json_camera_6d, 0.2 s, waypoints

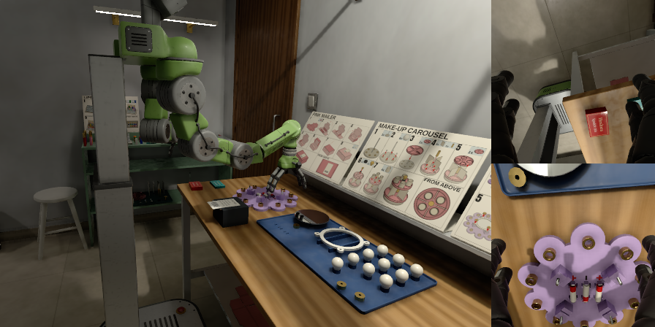R 182 106 1349, -4 97 25, -92 7 -40, 126, tips 18 -81 143, 18 82 142, -18 82 142, -18 -82 142. L -352 -63 1738, -4 97 25, 99 1 12, 126, tips 18 74 147, 18 -74 147, -18 -74 147, -18 74 147. Base. Camera 539, 4 -97 -25
{"right": {"position": [0.182, 0.106, 1.349], "rotation": [0.400, 0.248, -0.883, -0.916, 0.065, -0.396], "gripper": 0.126, "thumb": [0.018, -0.081, 0.143], "index": [0.018, 0.082, 0.142], "middle": [-0.018, 0.082, 0.142], "ring": [-0.018, -0.082, 0.142]}, "left": {"position": [-0.352, -0.063, 1.738], "rotation": [-0.113, -0.255, 0.960, 0.993, 0.011, 0.120], "gripper": 0.126, "thumb": [0.018, 0.074, 0.147], "index": [0.018, -0.074, 0.147], "middle": [-0.018, -0.074, 0.147], "ring": [-0.018, 0.074, 0.147]}, "base": [0.000, 0.000, 0.000]}

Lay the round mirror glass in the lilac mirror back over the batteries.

{"right": {"position": [0.199, 0.113, 1.322], "rotation": [0.408, 0.246, -0.879, -0.912, 0.067, -0.404], "gripper": 0.126, "thumb": [0.018, -0.085, 0.141], "index": [0.018, 0.084, 0.141], "middle": [-0.018, 0.084, 0.141], "ring": [-0.018, -0.084, 0.140]}, "left": {"position": [-0.352, -0.063, 1.737], "rotation": [-0.113, -0.256, 0.960, 0.993, 0.010, 0.119], "gripper": 0.126, "thumb": [0.018, 0.074, 0.147], "index": [0.018, -0.074, 0.147], "middle": [-0.018, -0.074, 0.147], "ring": [-0.018, 0.074, 0.147]}, "base": [0.000, 0.000, 0.000]}
